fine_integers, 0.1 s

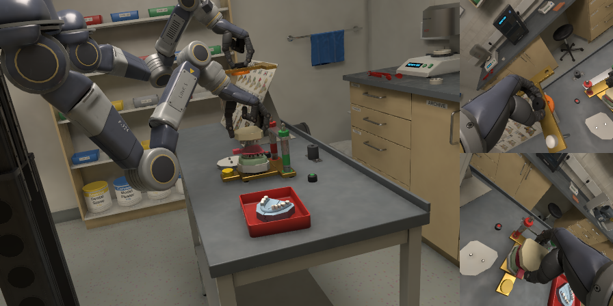R 497 10 131, -1 0 -100, 100 -2 -1, 66, tips 15 7 125, 24 88 125, 6 88 125, -10 43 56, -22 42 51. L 544 208 293, 0 0 -100, -100 2 0, 23, tips 15 -25 125, 24 -64 125, 6 -64 125, -10 -43 56, -22 -42 51. Base. Camera 285 -940 393, 16 94 -31, 97 -21 -13
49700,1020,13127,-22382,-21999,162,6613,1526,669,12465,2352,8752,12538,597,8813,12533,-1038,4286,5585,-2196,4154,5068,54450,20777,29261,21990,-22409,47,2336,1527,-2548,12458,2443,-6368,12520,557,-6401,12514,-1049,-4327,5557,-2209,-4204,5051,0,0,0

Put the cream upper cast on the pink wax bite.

49661,994,12666,-22394,-22015,54,5147,1629,2963,12254,2256,7507,12516,589,7660,12406,-1020,4239,5607,-2159,4151,5063,54391,20717,29386,21998,-22423,54,867,1693,-4449,11960,2254,-5299,12159,539,-5607,12203,-1072,-4360,5536,-2139,-4118,5108,-8,-15,0
